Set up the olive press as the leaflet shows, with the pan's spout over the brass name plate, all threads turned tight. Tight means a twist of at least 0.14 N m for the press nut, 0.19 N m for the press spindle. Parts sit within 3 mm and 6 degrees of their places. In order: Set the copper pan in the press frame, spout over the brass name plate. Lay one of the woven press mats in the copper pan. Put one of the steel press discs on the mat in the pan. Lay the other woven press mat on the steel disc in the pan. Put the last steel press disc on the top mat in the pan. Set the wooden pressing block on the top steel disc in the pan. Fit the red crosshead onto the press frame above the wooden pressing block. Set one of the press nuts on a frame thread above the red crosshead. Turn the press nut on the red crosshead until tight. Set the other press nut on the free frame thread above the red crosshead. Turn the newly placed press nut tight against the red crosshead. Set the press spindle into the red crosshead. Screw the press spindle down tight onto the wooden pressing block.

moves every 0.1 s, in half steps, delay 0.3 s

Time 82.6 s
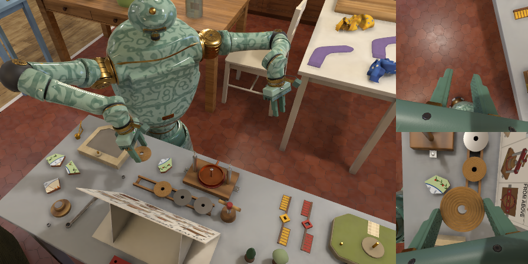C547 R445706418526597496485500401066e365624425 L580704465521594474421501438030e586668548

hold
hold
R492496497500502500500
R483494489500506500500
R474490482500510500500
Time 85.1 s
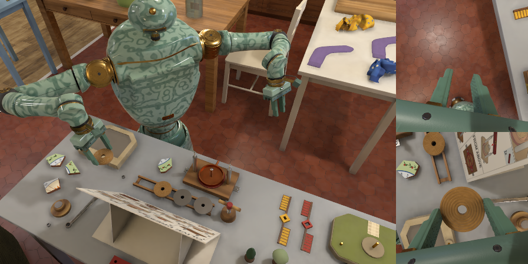C547 R414701409524597490460500408066e335665439 L579704465521594473421501438030e586668548

R525496507500482500500e520506475
R524496508500482500500e518506476
R522496507500484500500e516502479
R518496506500486500500e514502483
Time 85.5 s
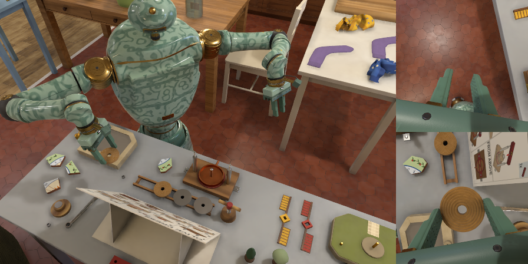C547 R418701411525597492471500404066e337667435 L579704465521594474421501438030e586668548

R515494504501488498500e510500487
R510496503501492498500e506500492
R506496502500496500500e504496495
Re502500497
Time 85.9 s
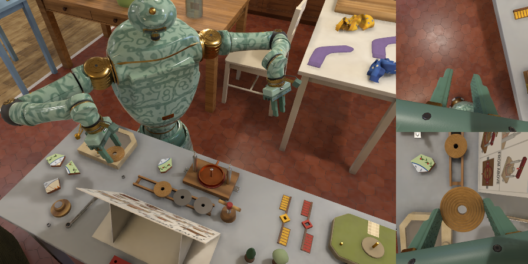C547 R423700412526596496483500401066e341668430 L579704465521594474421500438030e586668548

hold
hold
hold
R521502499
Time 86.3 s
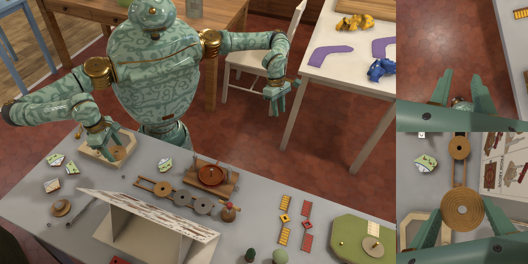C547 R424700412526597497485501401066e342668429 L579704465521594474421501438030e586668548

R546506496500504500500
R572512493500506500500
R589514490498508499500
R599516491497508500500
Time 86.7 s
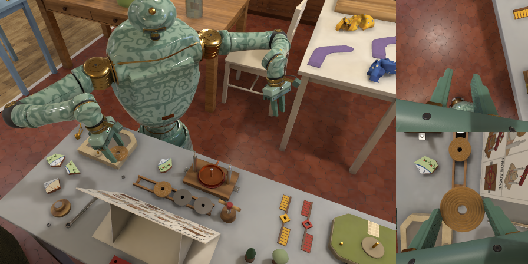C547 R429701411526597496484501401066e347670425 L579704465521594474421501438030e586668548

R601516490498508499500
R603516489498508499500
R603518489498508499500
R601518490498508499500
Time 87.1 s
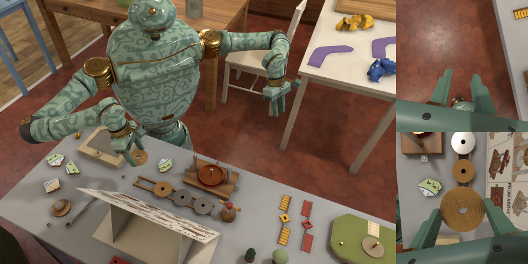C547 R449704409525597495478500402066e366674412 L579704465521594474421501438030e586668548

R600520489498510499500
R601520487498510499500
R601522487498508499500
R599524491498508499500e596522504
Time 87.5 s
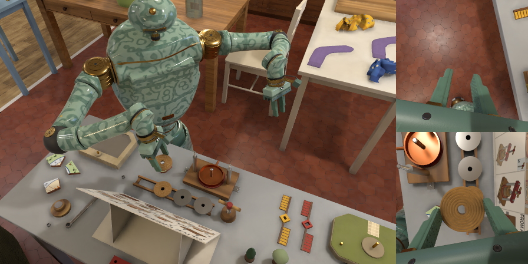C547 R470709406524597493472500404066e388677405 L579704465521594474421501438030e586668548

R598526495498510499500
R597530509498510496500
R590534527498510496500
R574536545498508499500
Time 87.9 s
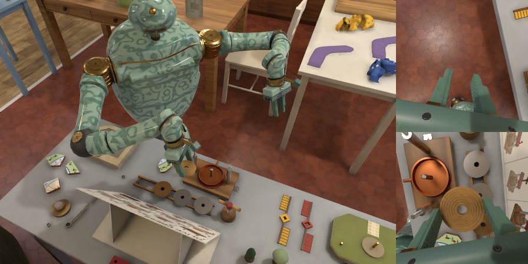C547 R492714404523597492466500406066e409680405 L579704465521594474421501438030e586668548

R557534554498508499500
R536528548
R520518536500504497500
R507508521
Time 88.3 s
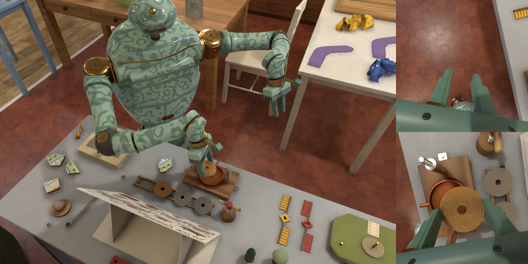C547 R508721412523597489460499409066e425683410 L580704465521594474421501438030e586668548

R501502508
hold
hold
R498514499
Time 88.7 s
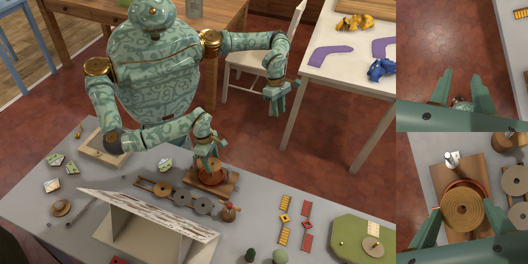C547 R511724417524596488458500409066e428684411 L580704465521594474421501438030e586668548

R497526498
R497526498e495526506
R498520499
R499518502
R500518500
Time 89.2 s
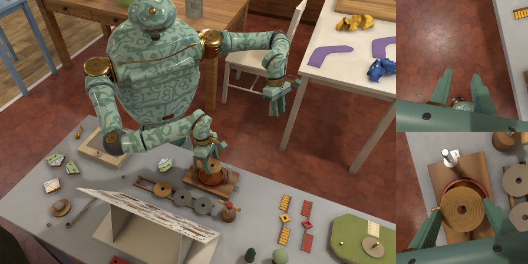C547 R511727417524596489458500409066e427686411 L580704465521594474421500438030e586668548

R499526502
R499534502
R500538500
R500538500
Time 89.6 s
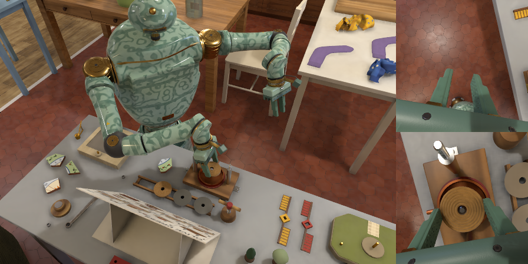C547 R511731416524596489458500409066e427690412 L580704465521594474421500438030e586668548

R499530502
R499522502
R499510502
hold
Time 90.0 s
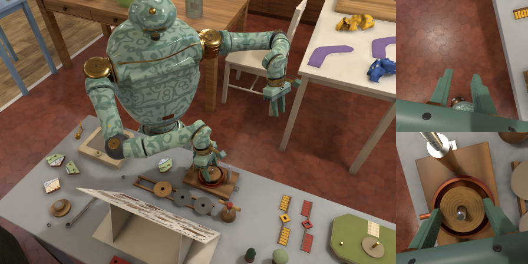C547 R511740416524596489458500409066e426696415 L579704465521594474421501438030e586668548

R499502502500500500500
hold
R499502502500500500510
R499502502500500500504
R499500502
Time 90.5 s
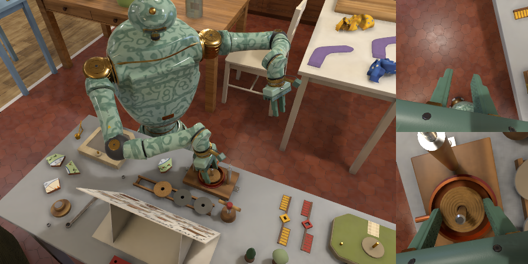C547 R511742416525596489458500409066e426696415 L579704465521594474421501438030e586668548

R497490500
R500476500
R500480500
hold
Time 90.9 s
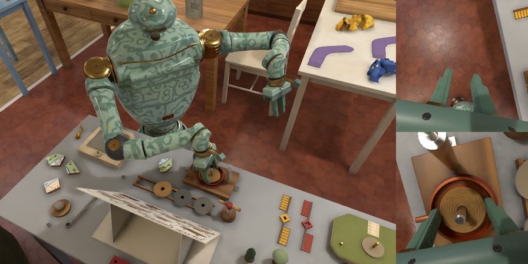C547 R511742417525596489458500409070e426697415 L580704465521594474421500438030e586668548

hold
R493478502500500500518
R486456505500502500500
R478446498500508500500
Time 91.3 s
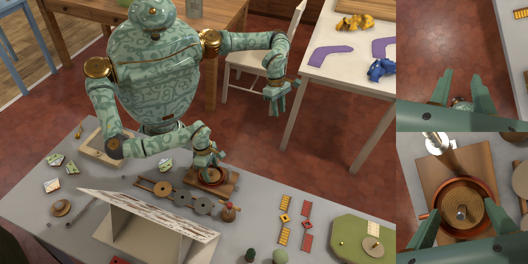C547 R511739416525596489458500409070e426695414 L580704465521594474421500438030e586668548

R470450489500516500500
R460462479500526503500
R457476471500532503500
R456488466502534501500
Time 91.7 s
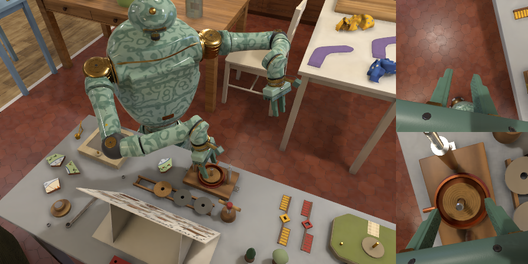C547 R507730416525596487454500411070e423689411 L580704465521594473421500438030e586668548

R455494463502536501500
R455502463502536501500
R458508462500536500500
R457516467499534502500
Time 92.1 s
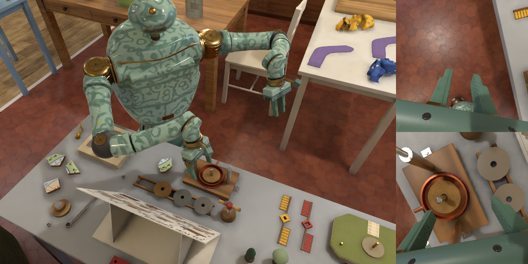C547 R498726410520596483435500424088e416684407 L580704465521594474421500438030e586668548

R457524471500534503500e470510499
R454536477502534501500
R457544484500530500500
R465536490500522500500
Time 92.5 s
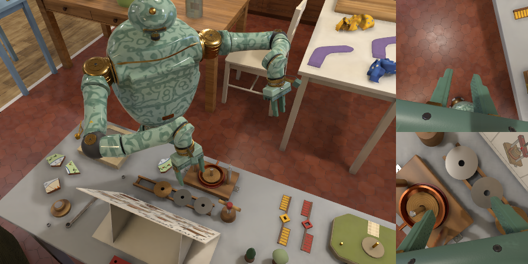C547 R490728403515597479419500441088e411683406 L579704465521594474421500438030e586668548

R475526496500516500500
R488512499
hold
hold
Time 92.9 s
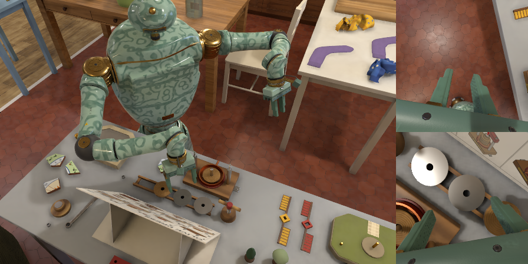C547 R481736399510597477408500460088e404687407 L579704465521594474421501438030e586668548

R502512491
R505524484
R506530479
R505530481
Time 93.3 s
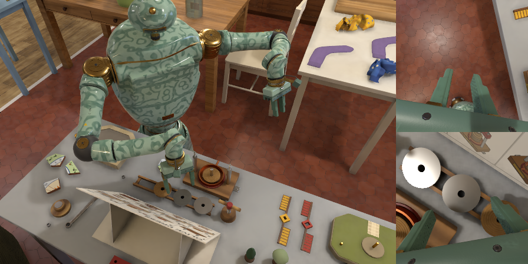C547 R480738399509597476407500463088e403688407 L579704465521594474421500438030e586668548

R504526488
R503520492
R502512497
hold
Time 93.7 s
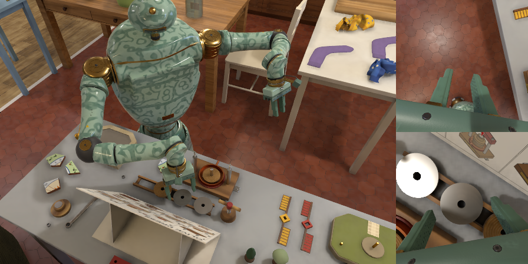C547 R481744395509597477407500464088e404691408 L580704465521594474421501438030e586668548

hold
hold
R497498500498500499460
R498498499498500499460
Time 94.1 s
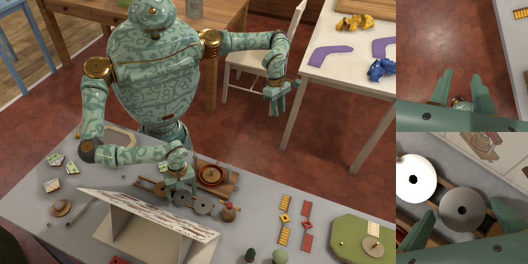C547 R482747394509597476407500463088e405693409 L579704465521594474421501438030e586668548

R500498500500500500460
R500500500500500500490
R500486500500500500490
R499464502500496500490
R511442509501490498500
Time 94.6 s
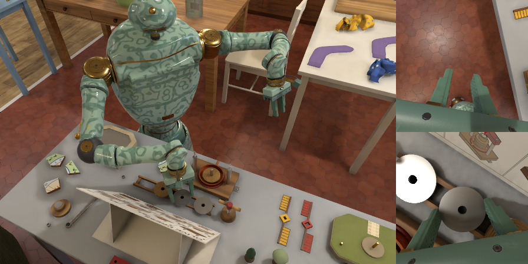C547 R482747394509597476407500463068e404693409 L579704465521594474421501438030e586668548

R530432523500480500500
R549432535500472500500
R562440544500466500500
R570450550500462500500
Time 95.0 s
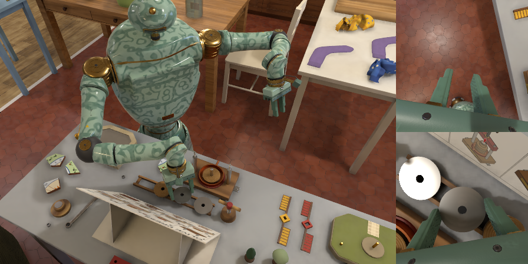C547 R482740394511597477408501460068e404689408 L579704465521594474421501438030e586668548

R571460552500462500500
R567476554500464500500
R559494554500466500500
R549506548498470499500e544520519
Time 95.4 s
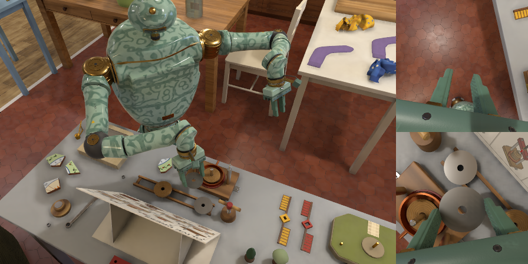C547 R497727404516597480423500436068e418682408 L580704465521594474421501438030e586668548

R536508535498478499500
R520506520500488500500
hold
R500498503501498498500
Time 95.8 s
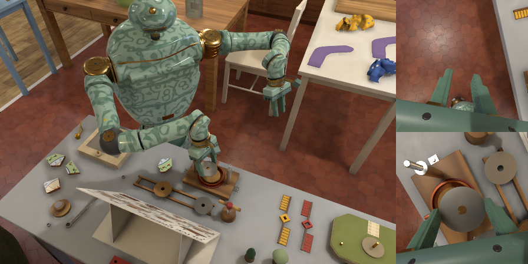C547 R508726414520597484438500421068e427684410 L580704465521594474421501438030e586668548

R499498502
hold
R499504502
R500512503497500500500
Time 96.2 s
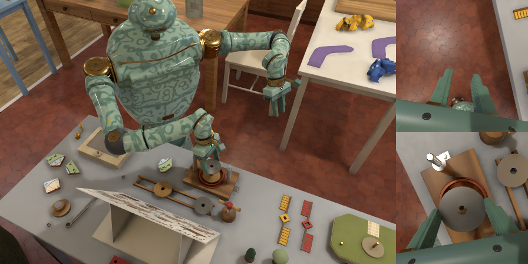C547 R510727416521597485443500418068e429685412 L579704465521594474421501438030e586668548

R500518503
R499518502498500499500
R499520502
R499522502
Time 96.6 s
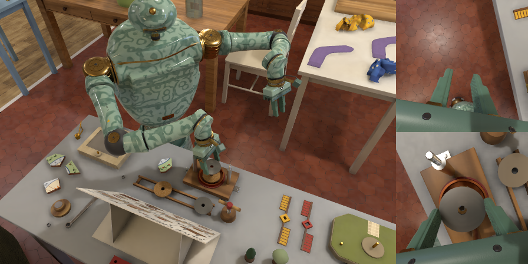C547 R511729416521597485443499418068e429687412 L580704465521594474421501438030e586668548

R499528502
R499534502
R500534500
R500526500
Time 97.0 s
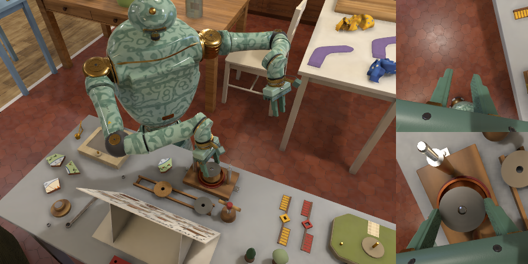C547 R511733417522596484443499418068e428690413 L580704465521594474421501438030e586668548

R499514502
R499504502
hold
hold
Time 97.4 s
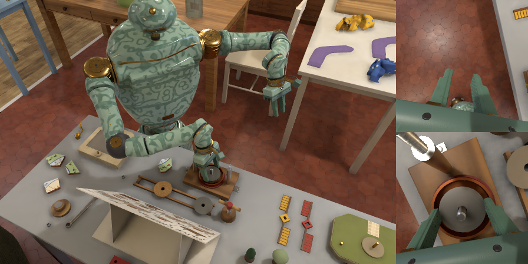C547 R511740417521596484443499418068e428694414 L580704465521594474421501438030e586668548

hold
R500498500500500500510
R500498500500500500504
R499496502
R499488502500500500497
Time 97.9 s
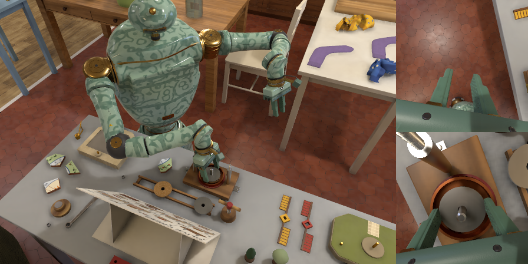C547 R511741417522596484443499418068e428694414 L580704465521594474421501438030e586668548

R499488502
hold
R500498500
hold
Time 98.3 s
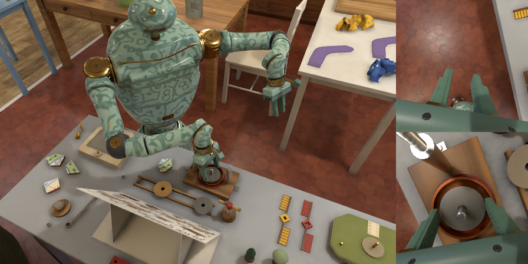C547 R511739417522596484443499418071e428693414 L580704465521594474421501438030e586668548

hold
R494476505500500500517
R486450505
R471438482500502500500
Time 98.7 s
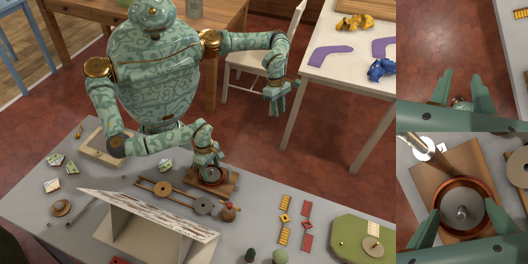C547 R511739416521596484443499418071e428693414 L580704465521594474421501438030e586668548

R454440454
R436454435502502501500
R423470433502504501500
R408494449e408504484
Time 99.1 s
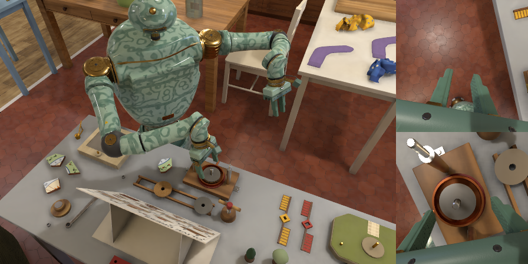C547 R505727413522596484442499418088e423686410 L580704465521594473421500438030e586668548

R397512470500504500500e398518494
R391530491500504500500
R392536505502504501500
R399542515502504501500
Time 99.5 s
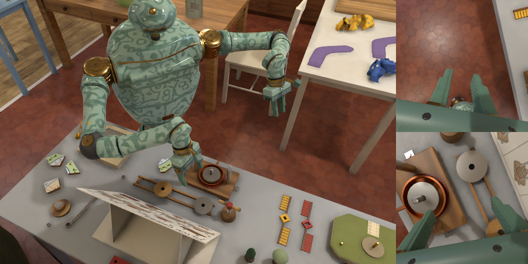C547 R489725402521596484441500420088e409684406 L580704465521594474421500438030e586668548

R408542520502504501500
R428534517
R452522513
R477512507
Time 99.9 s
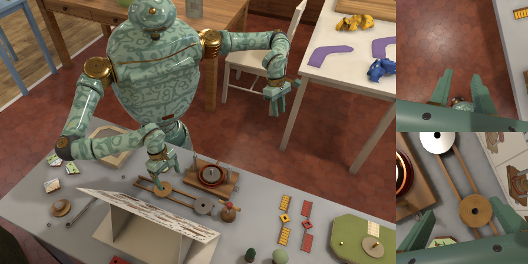C547 R465733404521596484438500422088e382690410 L579704465521594473421500438030e586668548

hold
hold
hold
R505512494
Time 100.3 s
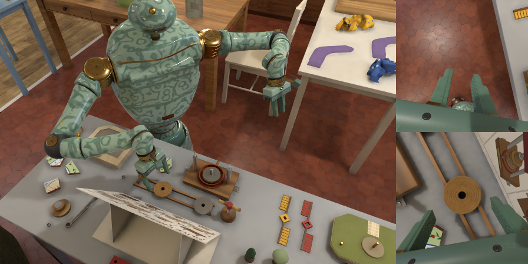C547 R458736406521596484438500422088e375690412 L579704465521594474421500438030e586668548

R511526489
R513532490
R513530490
R509528492
R505522496
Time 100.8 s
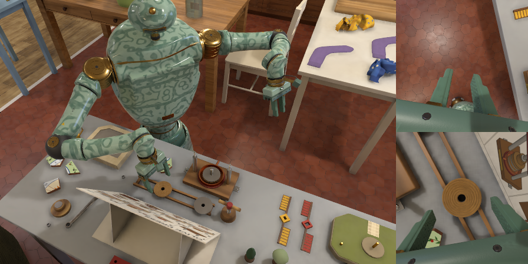C547 R460739405520597484438500422088e377692412 L579704465521594474421501438030e586668548

R501512498
hold
hold
hold
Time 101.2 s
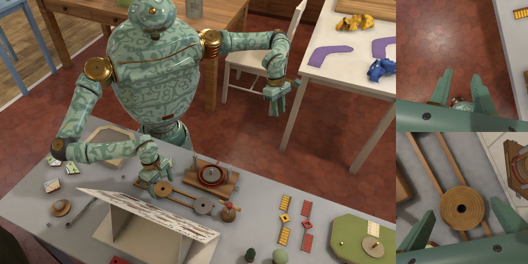C547 R462746403520597484438500422088e379696413 L579704465521594474421501438030e586668548

R500498500500502500474
hold
hold
hold
R499488502
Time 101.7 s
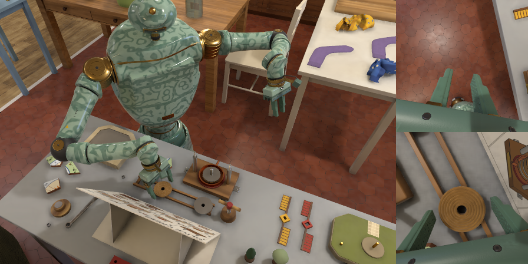C547 R462746403520597484437500422085e379696413 L579704465521594474421501438030e586668548

R499466502500500500494
R516446499501498498500
R544438499
R570442498500498500500
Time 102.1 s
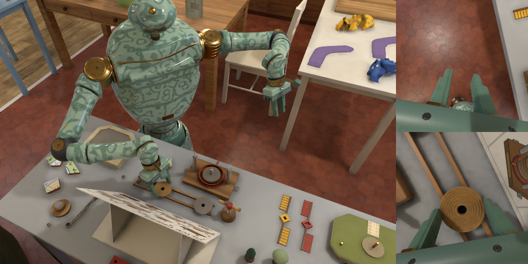C547 R462744403520597484437500422066e378694413 L579704465521594474421501438030e586668548

R588452498499496502500
R596460501
R598462505498496499500
R597466515
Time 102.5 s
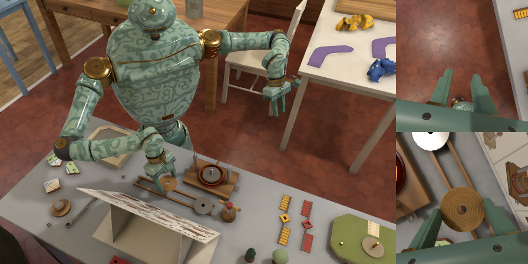C547 R470733402521597485438501422066e387690409 L579704465521594474421501438030e586668548

R595474528498496499500e597490509
R588486543
R577500555500496497500
R561510552
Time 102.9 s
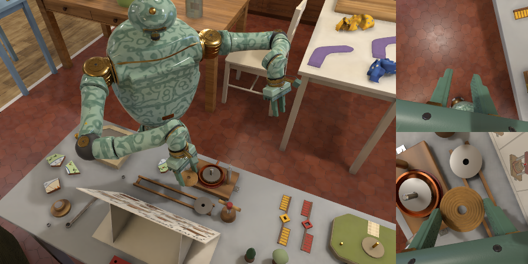C547 R491726403521597485440500420066e408685406 L579704465521594474421501438030e586668548

R541510542
R523506526500498500500
R509502512
hold
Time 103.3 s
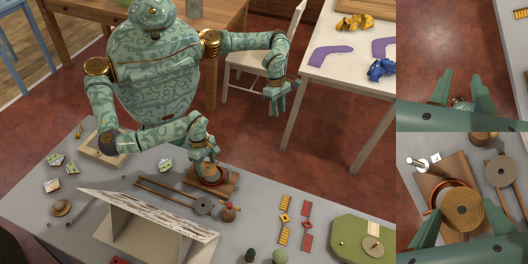C547 R508725414522597485442501418066e427684411 L580704465521594474421501438030e586668548

hold
hold
R499508502
R499518502
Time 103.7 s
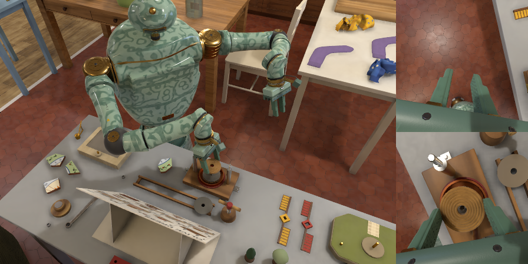C547 R510726416521597486443500418066e429684411 L579704465521594474421501438030e586668548

R499522502
R500520500
R500518500
R499522502
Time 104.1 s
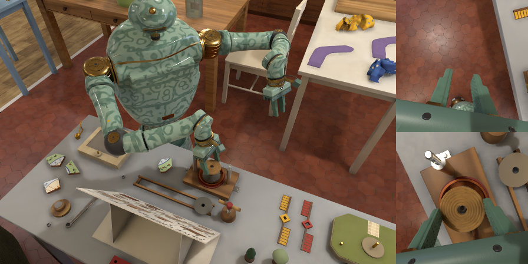C547 R510729416521597486443500418066e428686412 L580704465521594474421501438030e586668548

R499530502
R500534500
R500530503
R500520500
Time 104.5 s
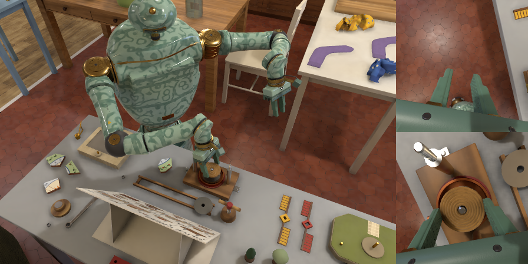C547 R510734416521597486443500418066e428690413 L580704465521594474421501438030e586668548

hold
R499502502
R499502502500500500500
hold
